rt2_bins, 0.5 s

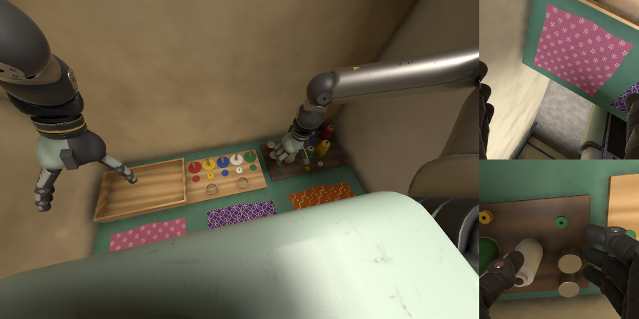R 401 -275 936, 0 1 -100, 0 100 1, 57, tips 0 -44 145, 23 31 147, 0 31 147, -23 31 147. L 314 288 1148, -31 29 -91, 25 -89 -37, 126, tips 0 76 145, 23 -74 147, 0 -74 147, -23 -74 147. Base. Head -12 60. Camera 117 -14 1496, 49 -10 -87, -21 -98 0

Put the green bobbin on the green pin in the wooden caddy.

0 131 129 96 127 127 128 182 128 138 127 128 123 127 128 123 127 128 123 127 128 128 128 128 128 128 0 128 128 128 128 128 128 128 128 128 128 128 128 128 128 128 128 128
